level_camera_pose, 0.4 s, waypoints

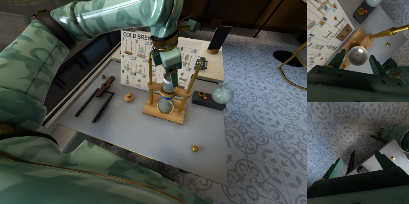R 533 232 91, 0 100 -2, -75 -1 -66, 98. L 65 264 289, 25 97 5, 21 -1 -98, 72. Base. Head 22 57. Camera 510, 0 84 55, 100 0 0
R633558273500600498425499434098 L516566322525597505521499402072 B500500500 E500500

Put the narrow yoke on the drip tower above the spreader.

R633558273500600499425499434098 L515558324525597505522500402072 B500500499
